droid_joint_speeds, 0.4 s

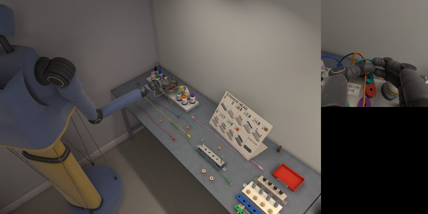R joints 14 -7 46 94 0 -28 62, 788 -719 147, 73 -60 -32, -57 -80 19, 0, tips 0 -10 159, 15 3 160, -15 10 162. Torso joints 926. Base. Camera -764 -1083 1402, 67 24 -70, 23 -97 -10

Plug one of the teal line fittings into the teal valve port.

[-0.01, 0.00, 0.00, -0.03, 0.00, 0.04, -0.01, 1.00, 0.000, 0.000, 0.000, 0.000, 0.000, 0.000, 0.000, 0.000, 0.000, 0.000, 0.000, 0.000, 0.000]
